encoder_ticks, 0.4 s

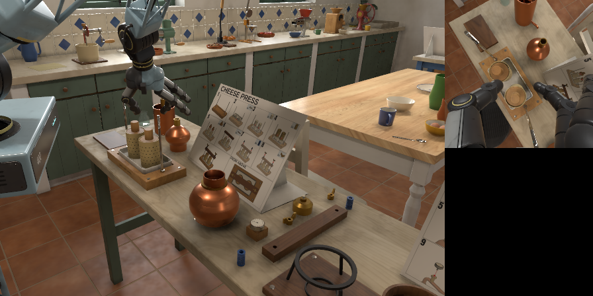R joints 16 50 71 135 89 -29 -47, 421 411 216, 8 42 -90, 98 -21 -1, 62, tips 0 -44 176, 30 123 158, 0 41 178, -30 123 158. Torso joints 584. Camera 336 -713 580, 26 87 -42, 96 -28 0
2235,2612,2851,3584,3060,1722,1514,62,0,-44,176,30,123,158,0,41,178,-30,123,158,584

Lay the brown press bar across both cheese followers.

2343,2603,2832,3568,3100,1742,1471,62,0,-43,176,30,124,157,0,41,178,-30,124,157,584
